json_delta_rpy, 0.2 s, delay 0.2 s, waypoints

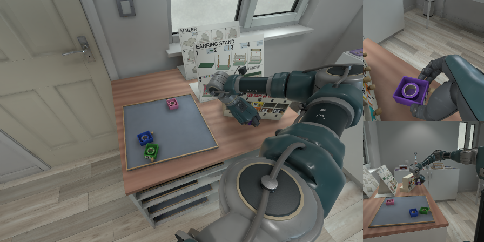R 186 -610 918, -10 -50 -86, -98 21 0, 43, tips 16 17 124, 24 75 125, 6 75 126, -10 43 56, -22 42 51. Base. Head -50 48. Camera 102 -67 1419, 43 -51 -74, -77 -64 0

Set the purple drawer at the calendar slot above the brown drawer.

{"arm": {"position": {"x": -26.8, "y": -22.5, "z": 5.0}, "rotation": {"roll": 0.3, "pitch": 0.0, "yaw": 15.2}, "grip": 0.30, "thumb": {"thumb_x": 1.3, "thumb_y": 21.0, "thumb_z": -4.6}, "index": {"index_x": -1.1, "index_y": -11.3, "index_z": -2.0}, "middle": {"middle_x": -0.2, "middle_y": -11.0, "middle_z": -3.5}, "ring": {"ring_x": -0.1, "ring_y": 0.3, "ring_z": -0.2}, "little": {"little_x": 0.4, "little_y": 0.0, "little_z": 0.0}}, "base": {"forward": -0.4, "left": -0.7, "turn_left": 0.0}, "head": {"pan": 0.4, "tilt": 0.1}}
